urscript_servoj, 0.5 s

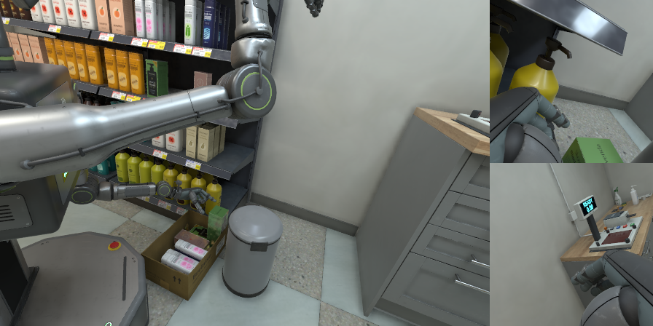R joints 100 13 86 19 -111 86, 712 10 1188, 46 72 -52, 86 -50 8, 114, tips 18 -13 147, 25 124 148, 5 125 149, -15 125 145, -33 123 122. L joints -4 12 90 31 -21 50, 614 299 286, 59 -64 -50, -73 -68 0, 72, tips 18 5 148, 18 -117 150, 7 -51 89, -11 -48 78, -25 -46 71. Torso joints 335. Camera 303 -643 1045, 42 80 -44, 91 -40 13
servoj([1.7376, 0.2293, 1.5068, 0.3369, -1.9365, 1.4992]) # right
rq_move(0) # right
set_thumb([0.018, -0.013, 0.147]) # right
set_index([0.025, 0.124, 0.148]) # right
set_middle([0.005, 0.125, 0.149]) # right
set_ring([-0.015, 0.125, 0.145]) # right
set_little([-0.033, 0.123, 0.122]) # right
servoj([-0.0667, 0.2026, 1.5670, 0.5412, -0.3603, 0.8706]) # left
rq_move(95) # left
set_thumb([0.018, 0.005, 0.148]) # left
set_index([0.018, -0.117, 0.150]) # left
set_middle([0.007, -0.051, 0.089]) # left
set_ring([-0.011, -0.048, 0.078]) # left
set_little([-0.025, -0.046, 0.071]) # left
set_torso([0.335])

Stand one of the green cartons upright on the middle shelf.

servoj([0.0240, 0.1268, 1.4068, 0.5220, -0.2909, 0.8114]) # left
rq_move(103) # left
set_thumb([0.018, 0.003, 0.148]) # left
set_index([0.018, -0.115, 0.149]) # left
set_middle([0.007, -0.051, 0.088]) # left
set_ring([-0.011, -0.048, 0.079]) # left
set_little([-0.025, -0.046, 0.070]) # left
